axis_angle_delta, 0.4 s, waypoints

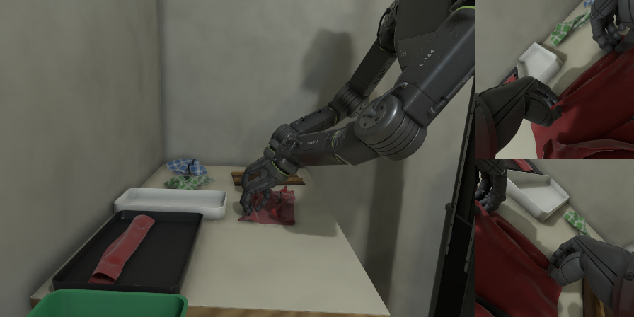R 483 -201 10, 1 3 -100, 100 4 1, 5, tips 15 37 99, 18 52 103, 4 57 103, -11 57 102, -24 59 92. L 475 -48 11, 0 -4 -100, -100 9 0, 3, tips 15 -37 99, 18 -51 103, 3 -56 103, -11 -56 102, -23 -58 92. Base. Camera 483 853 373, 5 -97 -24, -100 -6 2

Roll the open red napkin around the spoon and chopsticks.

right position: -0.5 0.0 -0.3; rotation: 0.09 0.99 -0.11 0.1; gripper: 0.0; thumb: 0.0 0.6 -0.1; index: 0.0 -0.5 -0.1; middle: 0.0 -0.5 0.0; ring: 0.0 -0.6 0.0; little: 0.1 -0.7 0.0
left position: -0.4 0.1 -0.3; rotation: 0.18 0.90 0.39 0.1; gripper: 0.0; thumb: 0.0 -0.3 -0.1; index: 0.0 0.4 -0.1; middle: 0.0 0.5 0.0; ring: 0.0 0.6 0.0; little: 0.0 0.6 0.0
base: 0.0 0.0 0.0
